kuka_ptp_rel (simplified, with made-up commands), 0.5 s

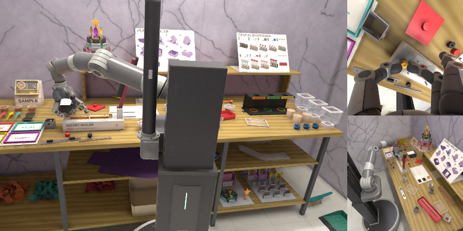R joints -80 68 -45 54 10 86 68, 433 614 91, 9 -10 -99, 67 -73 13, 10, tips 0 -19 158, 30 95 177, 0 14 161, -30 94 176. Torso joints 734. Base. Camera -1008 149 739, 91 -8 -40, -6 -100 7

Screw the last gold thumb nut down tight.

PTP_REL {A1 3.27, A2 -9.86, A3 14.90, A4 12.54, A5 -5.00, A6 -19.96, A7 -48.37}
GRIP(17.9)
SET_thumb({thumb_x 0.0, thumb_y -2.4, thumb_z -1.7})
SET_index({index_x 0.0, index_y 15.1, index_z -8.1})
SET_middle({middle_x 0.0, middle_y 6.2, middle_z 0.3})
SET_ring({ring_x 0.0, ring_y 12.9, ring_z -6.9})
